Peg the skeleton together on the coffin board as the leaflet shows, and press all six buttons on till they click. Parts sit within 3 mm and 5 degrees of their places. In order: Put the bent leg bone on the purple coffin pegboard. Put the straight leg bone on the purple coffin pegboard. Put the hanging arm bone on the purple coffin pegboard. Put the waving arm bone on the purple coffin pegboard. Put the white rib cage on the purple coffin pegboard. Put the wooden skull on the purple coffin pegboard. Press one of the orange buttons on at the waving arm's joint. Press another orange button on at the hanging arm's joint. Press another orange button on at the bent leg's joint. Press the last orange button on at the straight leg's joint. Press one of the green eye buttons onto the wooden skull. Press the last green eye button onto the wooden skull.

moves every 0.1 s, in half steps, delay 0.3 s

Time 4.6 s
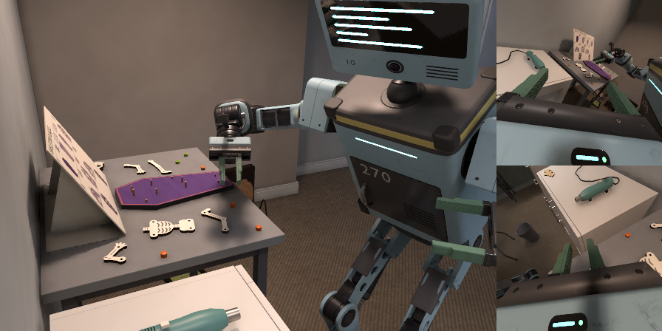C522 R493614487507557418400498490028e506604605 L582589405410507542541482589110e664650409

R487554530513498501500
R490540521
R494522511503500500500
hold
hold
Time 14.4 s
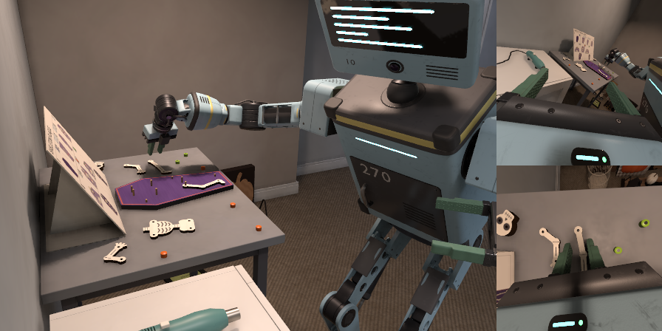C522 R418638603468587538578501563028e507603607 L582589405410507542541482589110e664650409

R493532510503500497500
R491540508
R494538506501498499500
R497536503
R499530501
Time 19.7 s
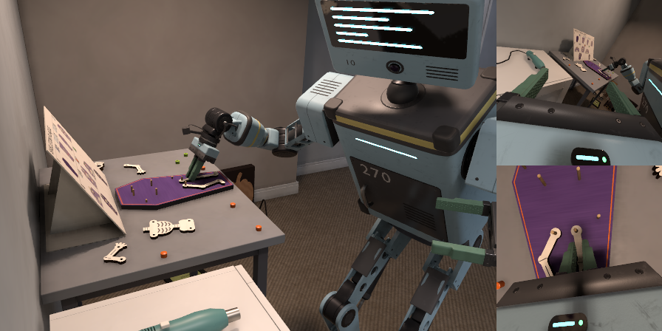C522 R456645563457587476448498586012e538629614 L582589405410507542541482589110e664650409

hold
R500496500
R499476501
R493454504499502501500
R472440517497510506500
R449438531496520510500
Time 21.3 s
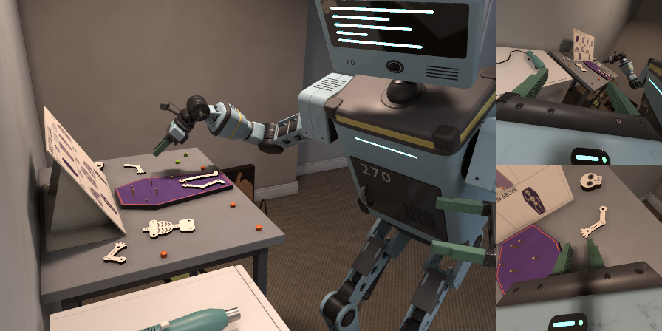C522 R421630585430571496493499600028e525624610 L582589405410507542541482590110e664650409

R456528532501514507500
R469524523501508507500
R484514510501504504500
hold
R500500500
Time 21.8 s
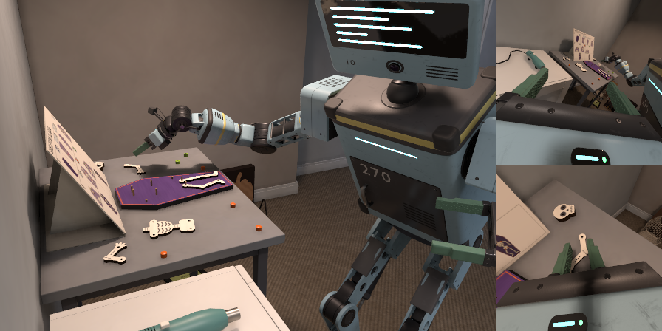C522 R403636597422562512515499599028e518622606 L582589405410507542541482589110e664650409

hold
hold
hold
R492510500
R483520500
R482526501499500501500
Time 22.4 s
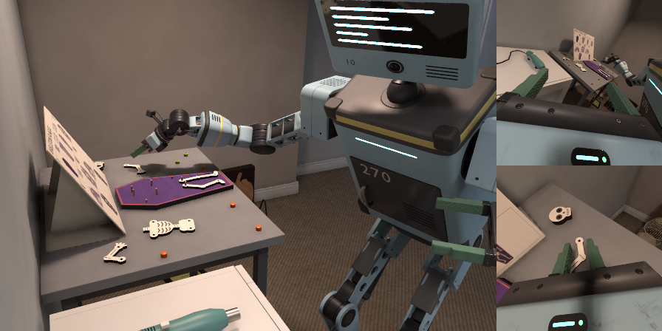C522 R401638599421560514517499599028e517623605 L582589405410507542541482589110e664650409

R484526501
R487528501
R492530500
R497528500499500499500
R499522501
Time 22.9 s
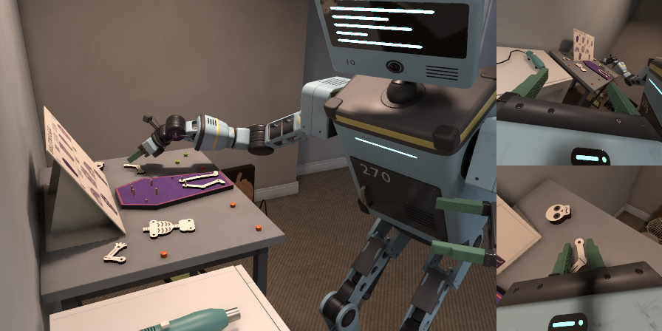C522 R397643599421560514517500599028e515623603 L582589405410507542541482589110e664650409

R500512500
hold
R500500500
hold
hold
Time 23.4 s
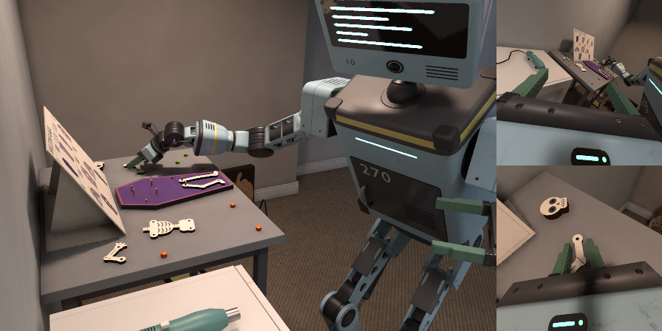C522 R396649599421560513517500599028e515624602 L582589405410507542541482589110e664650409

hold
hold
R500500503
hold
hold
hold
R500500500500500500472
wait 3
R500490500
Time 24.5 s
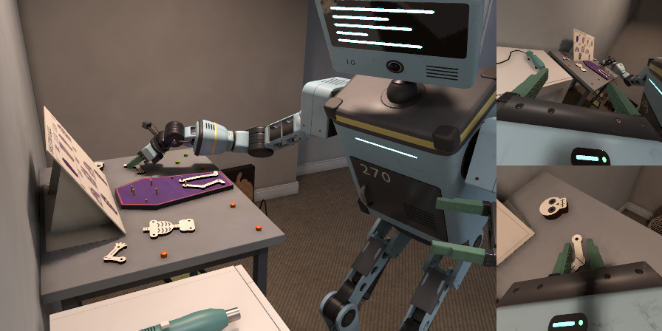C522 R396649599421560513516500599021e515624602 L582589405410507542541482589110e664650409

R499472499
R501452493500490500500e499486510
R507440482500474500500
R516440468500460500500
R526446452500450500500
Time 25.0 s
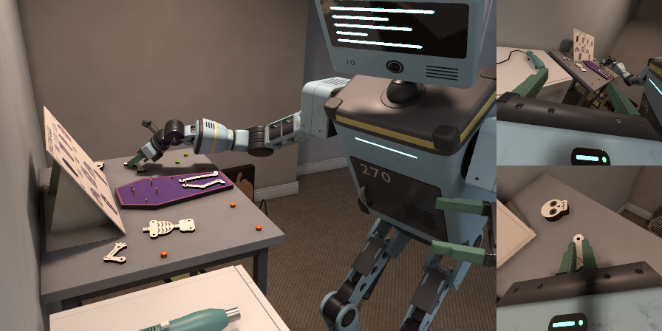C522 R396646599421560513517500599012e515623602 L582589405410507542541482589110e664650409

R534460441500444500500
R537476438500442500500
R537488438500440500500
R540496438500440500500
R541500439499442501500
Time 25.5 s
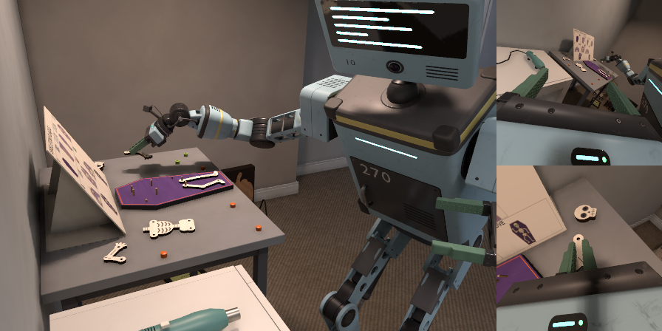C522 R401632589422561484479500598012e518618609 L582589405410507542541482589110e664650409

R543502441500442500500
R545504441499442499500
R547506439499442499500e479498484
R547512439500444500500
R545518444500450500500
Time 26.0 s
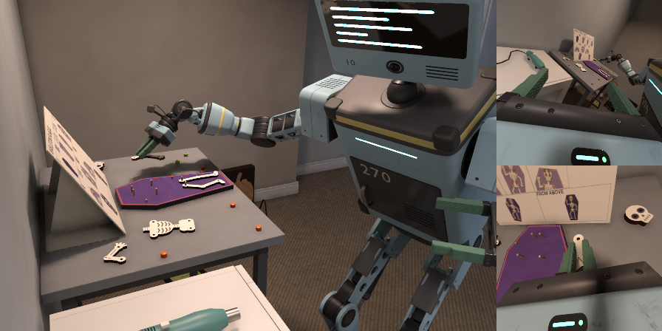C522 R412631573442561446431499573012e518617610 L582589405410507542541482589110e664650409

R540522452500462500500
R531524463500474500500
R518518476501486499500
R507508490
hold
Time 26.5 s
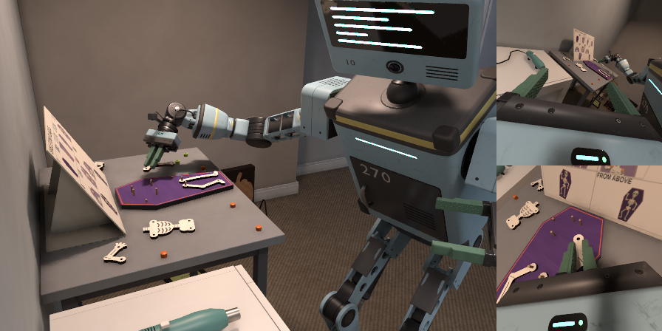C522 R424635558473560425406500533012e514617606 L582589405410507542541482589110e664650409

hold
hold
R501506501500498500500
R503512503
R501514501
R500512500
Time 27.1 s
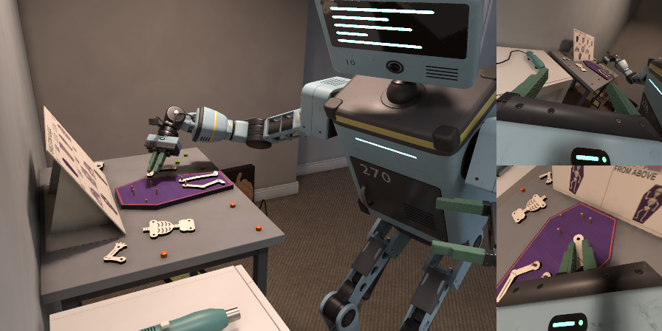C522 R427637554478561424404500527012e514618606 L582589405410507542541482589110e664650409

R500514500
R500516500
R499520501
R499520501
R499518501
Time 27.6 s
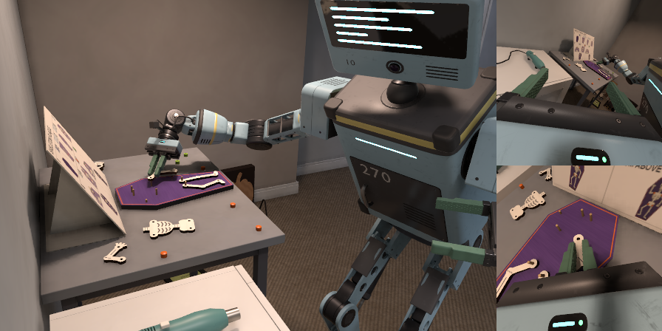C522 R427640555479561423404500526012e514619605 L582589405410507542541482589110e664650409

R499518501
R499510501
R499504501
hold
hold
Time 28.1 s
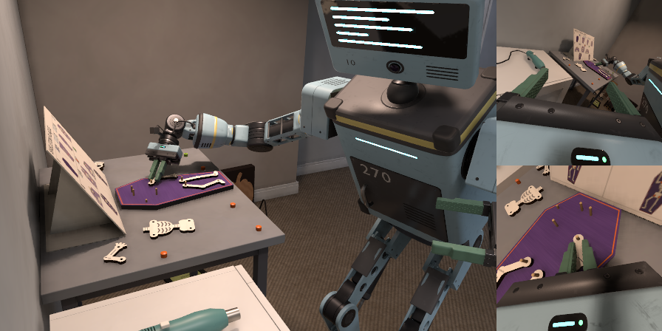C522 R427645554479561423404500526012e514621604 L582589405410507542541482589110e664650409

R499502501500500500515
R499502501500500500512
hold
hold
R501488499
R500464497501502499500
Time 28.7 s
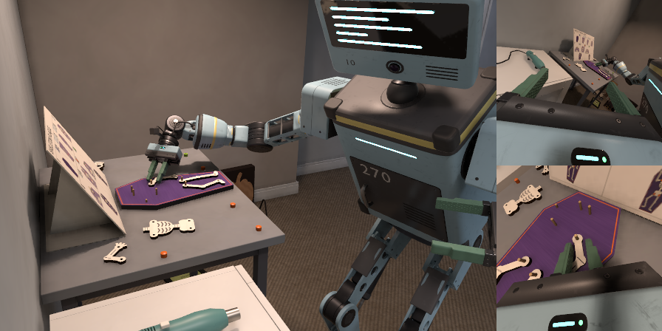C522 R427645555479561423404500526024e514621604 L582589405410507542541482589110e664650409

R499440484501508499500
R500428463503516500500e499484510
R499438439504524499500e499490504
R497460418506530497500
R497482404506534497500
R497494401506538497500e479480493
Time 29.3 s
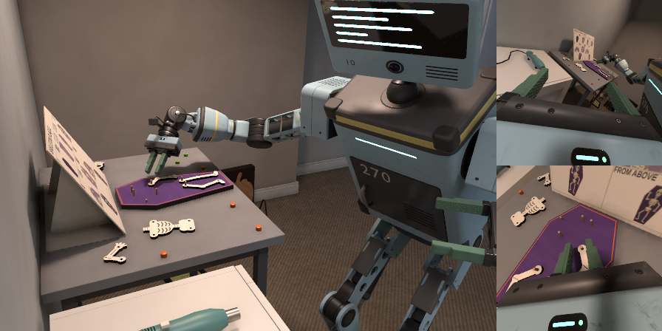C522 R427634551475562426405500532024e514617606 L582589405410507542541482589110e664650409

R497500404506540494500e468478482
R497502407506542494500e459486465
R497504409506542494500e455510440
R499506408506542494500e452534415
R499504408504544493500e452544392
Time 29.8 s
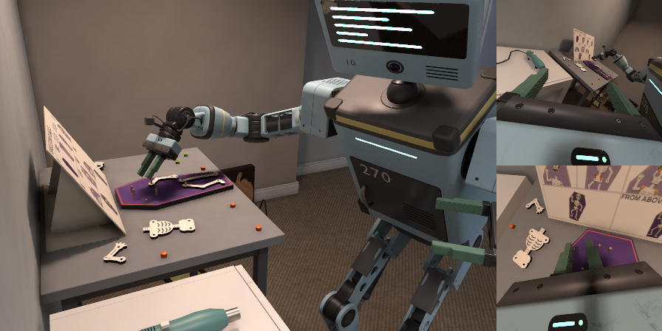C522 R426629527455567441421500561024e509612605 L582589405410507542541482589110e664650409

R499502405504546493500
R500502404504546493500
R500502404504546493500
R503504404504544493500e471492366
R505506402504542493500e471466380
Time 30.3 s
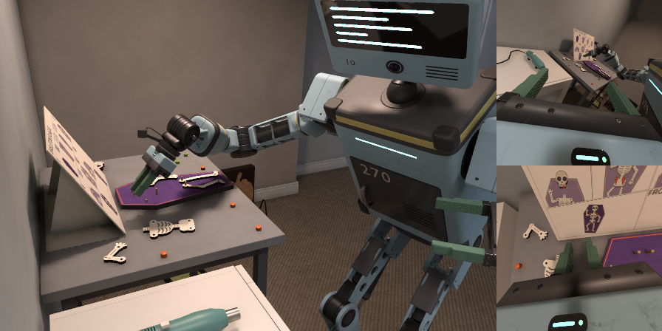C522 R426629502440572466452500587024e497620580 L582589405410507542541482589110e664650409

R502510405501540493500e475450387
R503518407501536493500e486448395
R503524415500532494500e495450401
R504532428500526494500e503458415
R504534442500518497500e507468431
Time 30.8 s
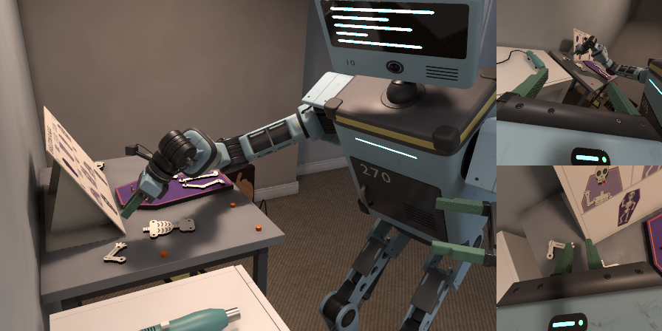C522 R426630475437577494490499599024e489616545 L582589405410507542541482589110e664650409

R503532458499510499500e507478453
R500524472499506499500e506484469
R499512487
hold
hold
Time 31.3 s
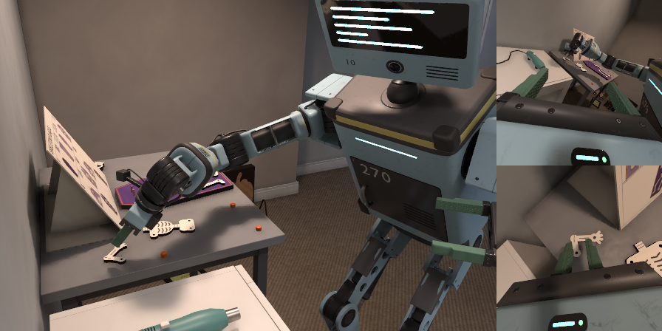C522 R427637457439579508511499599024e489605524 L582589405410507542541482590110e664650409

hold
R493512499e499494499
R484522499499500501500e499490499
R484528499e499492499
R490528499499500501500e499494499
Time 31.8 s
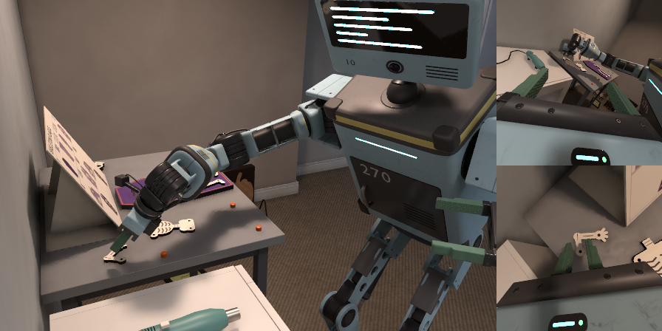C522 R427639455440579508512499599024e490604522 L582589405410507542541482589110e664650409

R494528500e500502500
R499522501e501506501
R501514501
hold
R500500500
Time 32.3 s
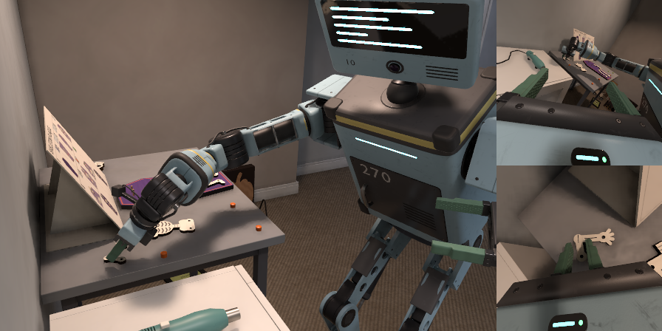C522 R424646454439579507512500599024e489603522 L582589405410507542541482589110e664650409

hold
R500500500500500500476
hold
hold
hold
R500496500
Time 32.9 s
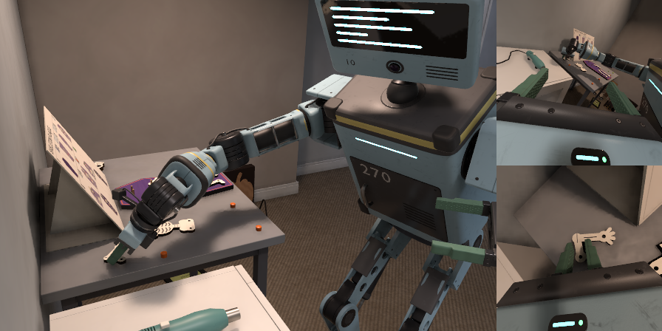C522 R424648455439579507512500599015e489603522 L582589405410507542541482589110e664650409

R500480500
R500458500500496500500
R501434499500482500500
R503418503500466500500
R510416521500452500500
R520428540499442499500
